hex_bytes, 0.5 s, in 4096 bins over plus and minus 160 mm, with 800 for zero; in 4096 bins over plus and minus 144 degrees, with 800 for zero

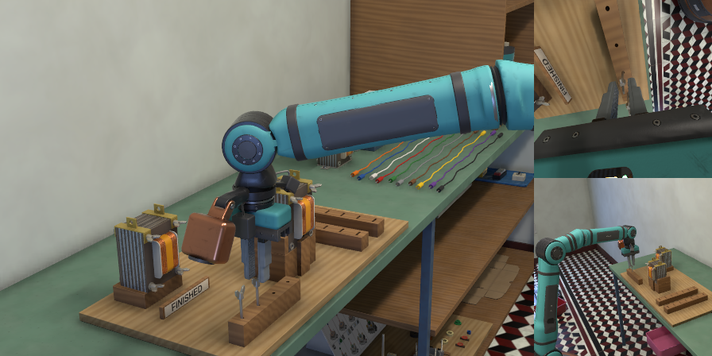R -32 534 1130, 0 100 0, 86 0 -51, 17. Base. Camera 653, -1 31 95, 100 3 0

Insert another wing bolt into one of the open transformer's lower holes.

7F6800806800800800F85800800800
